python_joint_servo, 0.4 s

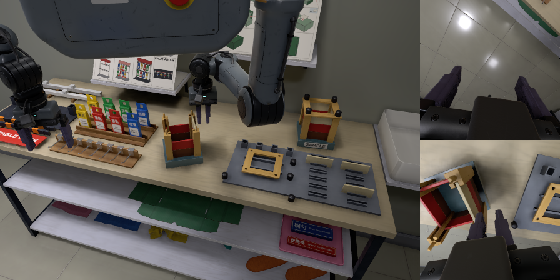R joints -4 -1 -7 94 -62 -92 72, 357 -125 956, 0 0 -100, -5 -100 0, 20. L joints 47 83 -104 139 -49 -43 130, 150 321 1050, 0 0 -100, 0 -100 0, 94. Torso joints 687. Base. Camera -544 -45 1555, 79 -9 -61, -12 -99 -1
right.servo_j([-0.065, -0.020, -0.128, 1.646, -1.085, -1.600, 1.262])
right.gripper.move(0.020)
left.servo_j([0.822, 1.441, -1.813, 2.422, -0.852, -0.751, 2.271])
left.gripper.move(0.094)
torso.move(0.687)
base.move(0.000, 0.000, 0.000)

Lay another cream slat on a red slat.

right.servo_j([-0.183, 0.028, 0.060, 1.730, -1.094, -1.526, 1.394])
left.servo_j([0.821, 1.440, -1.814, 2.421, -0.849, -0.753, 2.269])
